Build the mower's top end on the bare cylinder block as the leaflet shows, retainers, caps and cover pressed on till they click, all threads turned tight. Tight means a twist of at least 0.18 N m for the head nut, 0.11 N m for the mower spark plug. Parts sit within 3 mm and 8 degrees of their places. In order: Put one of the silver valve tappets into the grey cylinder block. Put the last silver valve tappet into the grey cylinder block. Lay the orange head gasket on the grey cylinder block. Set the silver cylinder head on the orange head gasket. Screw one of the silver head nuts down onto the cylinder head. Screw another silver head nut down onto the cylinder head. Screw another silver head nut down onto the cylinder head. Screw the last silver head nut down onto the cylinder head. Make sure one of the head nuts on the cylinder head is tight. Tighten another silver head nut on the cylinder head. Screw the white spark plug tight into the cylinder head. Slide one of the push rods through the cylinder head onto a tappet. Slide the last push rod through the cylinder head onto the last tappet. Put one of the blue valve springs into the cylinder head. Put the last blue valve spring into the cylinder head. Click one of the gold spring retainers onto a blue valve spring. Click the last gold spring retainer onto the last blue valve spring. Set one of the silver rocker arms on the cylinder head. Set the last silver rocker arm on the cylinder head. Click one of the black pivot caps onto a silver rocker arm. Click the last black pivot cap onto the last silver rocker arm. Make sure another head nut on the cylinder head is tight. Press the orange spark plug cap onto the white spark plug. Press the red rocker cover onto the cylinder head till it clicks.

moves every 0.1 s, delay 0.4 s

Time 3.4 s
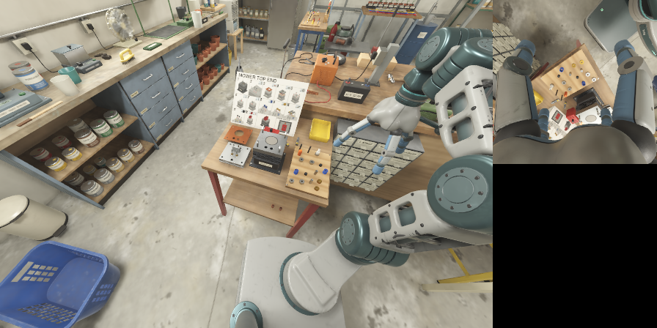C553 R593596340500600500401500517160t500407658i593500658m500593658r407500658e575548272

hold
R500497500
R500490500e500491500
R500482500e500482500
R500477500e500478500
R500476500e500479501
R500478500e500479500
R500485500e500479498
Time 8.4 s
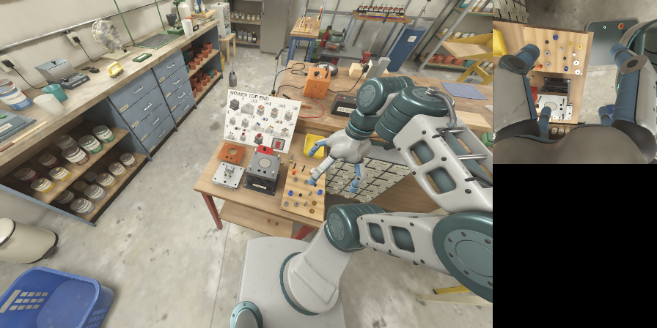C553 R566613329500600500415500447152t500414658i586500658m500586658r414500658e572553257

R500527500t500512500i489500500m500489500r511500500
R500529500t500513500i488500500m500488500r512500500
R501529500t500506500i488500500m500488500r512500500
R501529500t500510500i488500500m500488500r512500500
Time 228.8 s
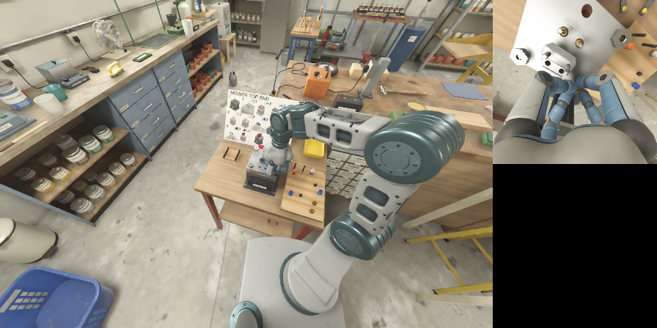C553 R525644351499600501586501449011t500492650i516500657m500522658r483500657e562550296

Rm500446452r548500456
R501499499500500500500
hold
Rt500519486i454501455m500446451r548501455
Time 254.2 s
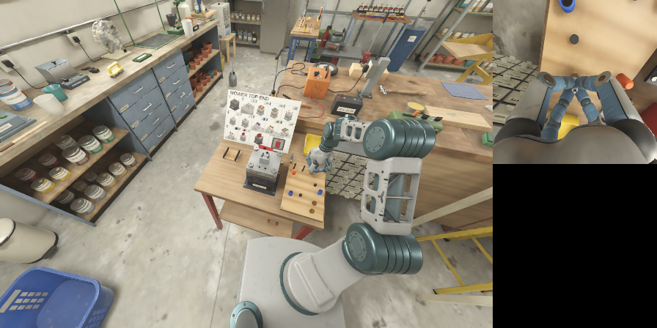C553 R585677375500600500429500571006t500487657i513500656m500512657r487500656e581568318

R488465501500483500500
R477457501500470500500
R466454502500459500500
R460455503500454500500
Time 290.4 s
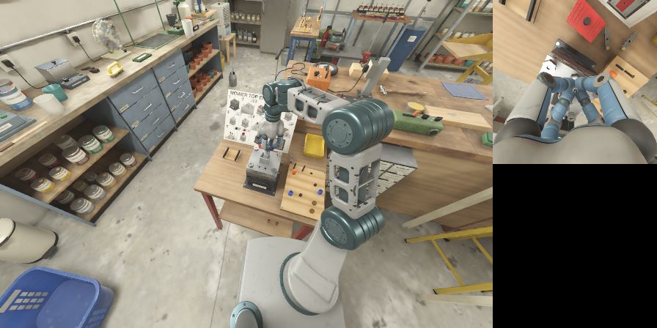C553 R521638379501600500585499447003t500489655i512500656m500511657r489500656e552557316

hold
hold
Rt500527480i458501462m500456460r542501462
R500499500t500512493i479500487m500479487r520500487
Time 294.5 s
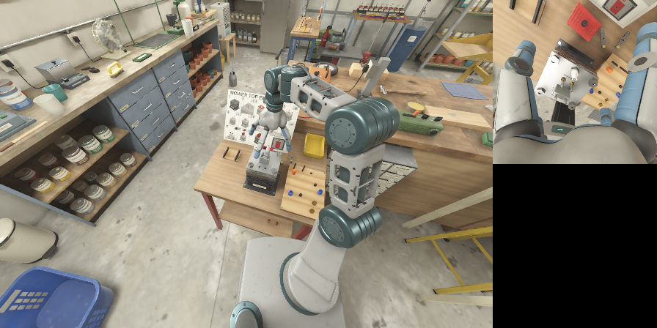C553 R521628379500600500585500447160t500407658i620500642m500592658r385500646e552555314

R510498501500497500500t500508499m500491499
R515502502500496500500t500501500i500500501m500498500
R517506502500496500500t500505501i497500503m500492502r503500502
R519509502500495500500t500509500i500500501m500492500r500500499
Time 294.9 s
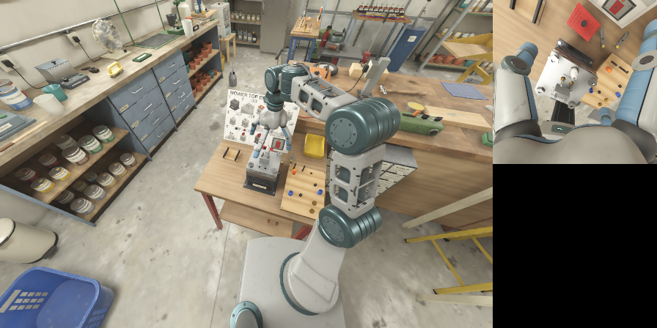C553 R522627379500600500585500447156t500413658i624500638m500588658r376500638e552555314

R520512501500494500500t500501500m500498500r500500499
R521515502500493500500t500503500i497500502m500494500r502500502
R522516502500492500500t500507499i501500499m500495499r499500500
R522517502500491500500t500510499m500491499
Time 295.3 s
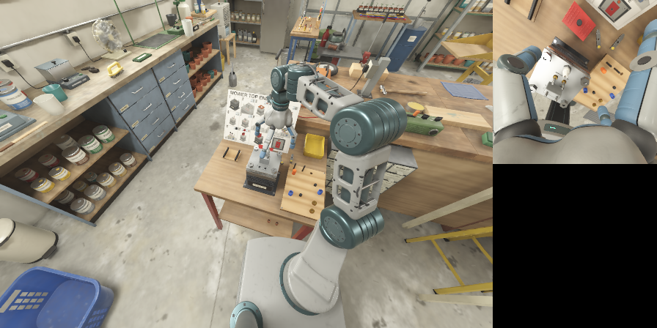C553 R527627380500600500588500452145t500418658i624500639m500582658r377500639e555555314

R522517502500491500500t500510499m500491499
R521518501500491500500t500512500m500489500
R521519502500491500500t500513500m500488500
R521519502500491500500t500513500m500488500
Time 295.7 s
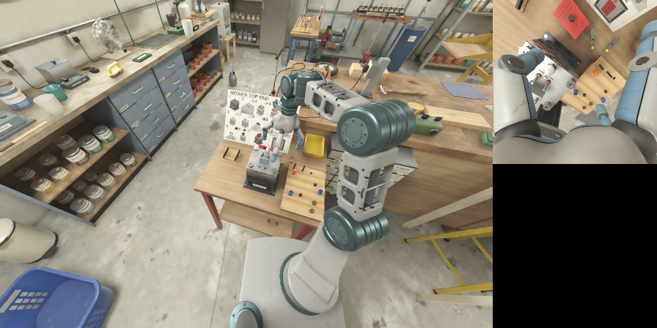C553 R536633380500600500592500461131t500425658i622500640m500574658r378500639e559555313

R521519502500492500500t500512500m500488500
R520519502501492500500t500512500m500488500
R519520501501492500500t500512500m500488500
R518521501500492500500t500511500m500488500
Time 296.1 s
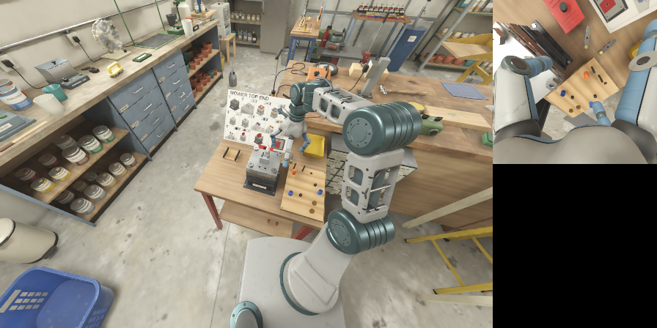C553 R545641381500600500597500475103t500440657i624500638m500562658r376500638e563557314

R517520502500492500500t500509500m500487500e509509505
R515520502500493500500t500505500m500487500
R513519501500494500500t500509500m500487500
R508518500500495500500t500502500m500497499
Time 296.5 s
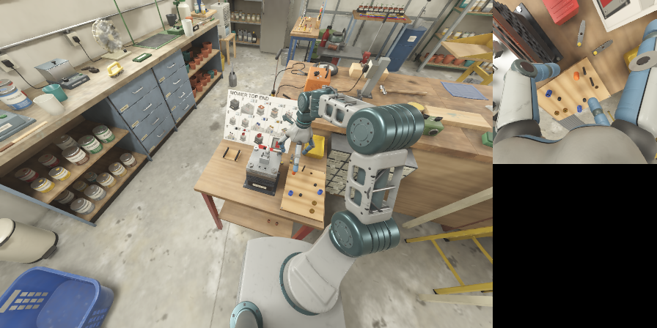C553 R554650382500600500599500487074t500455657i624500638m500548658r376500638e566558316

R505516500501497500500t500506498i496500504m500493497r502500502
R503514500501498500500t500509500i499500500m500494500r500500499
R501511500t500502500m500499500
R500509500t500501500i500500499m500496499r501500501
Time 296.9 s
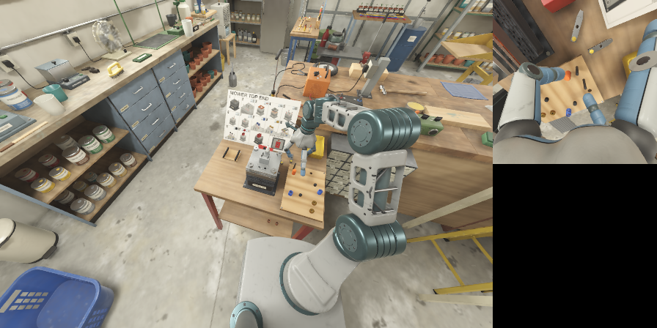C553 R560659383500600499600500498049t500465657i624500638m500533658r376500638e569562319

R500506500t500504500i501500499m500496500r499500499
R500503500t500504501m500497501
Rt500503501m500498501r499500499
Rt500504500m500497500
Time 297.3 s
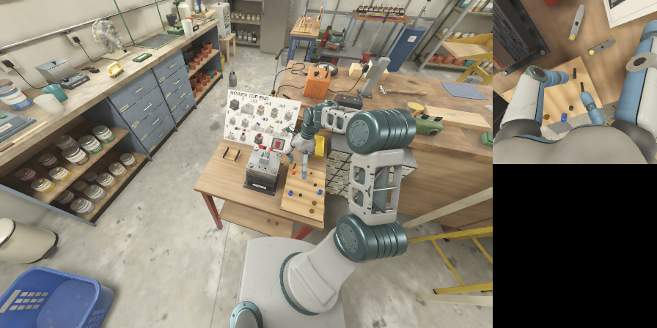C553 R562665383500600500600500502035t500473657i623500639m500528657r376500639e570564320

Rt500503499m500497499
R500500500t500505498i496500504m500492497r503500503
R500501500t500501499i499500500m500498499r501500500
R500506500t500502501i501500499m500498501
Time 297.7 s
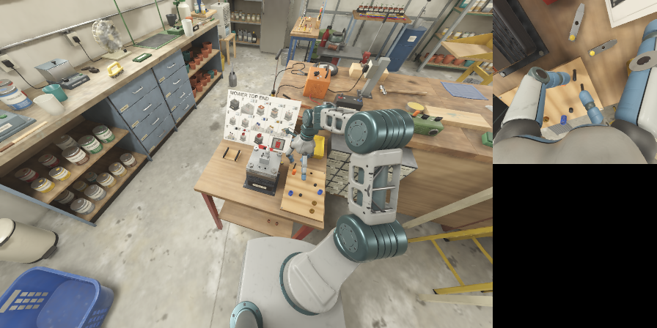C553 R562667383500600500600500502030t500476658i624500638m500525657r376500638e570565321

R499512500t500500501i501500499m500500501
R499516500t500502501i501500499m500499502r499500499
R500516500t500502499m500499499
R500512500t500505498i497500502m500494497r502500501
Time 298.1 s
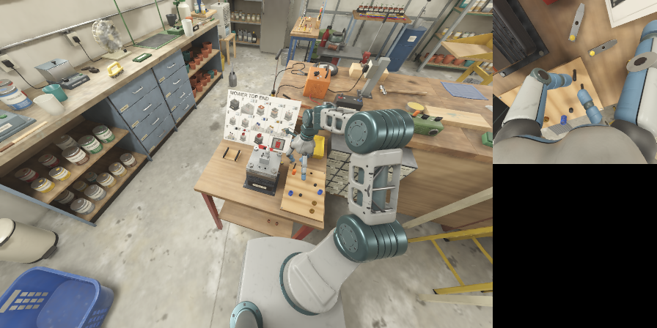C553 R562667383500600500600500501020t500480656i622500640m500519655r377500639e570565321

R500508500t500501500i500500499m500498500r500500499
Rt500503499i498500502m500495499r502500501
Rt500504498i496500504m500493497r505500504
Rt500503501i502500499m500499501r498500499
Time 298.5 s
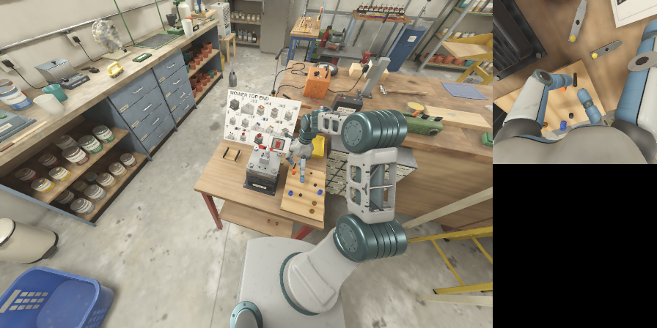C553 R562673383500600500600500502019t500481657i624500639m500519657r376500639e569567323

Rm500500502
Rt500501502
Rt500504501m500498502
Rt500505500m500496501
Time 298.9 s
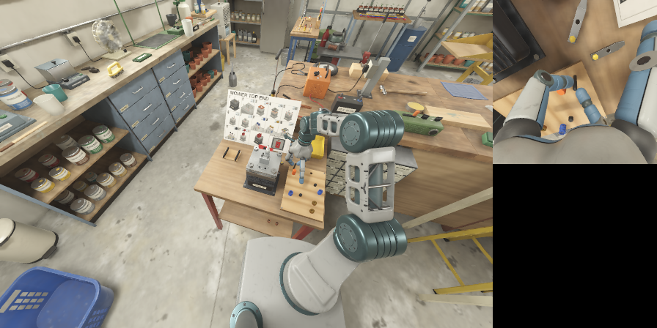C553 R562675383500600500600500502009t500485656i621500640m500514655r379500640e569568324

Rt500505500m500495500
Rt500502499m500496498
Rt500505496i498500502m500492494r503500502
R500501500t500508495i494500505m500487492r506500506
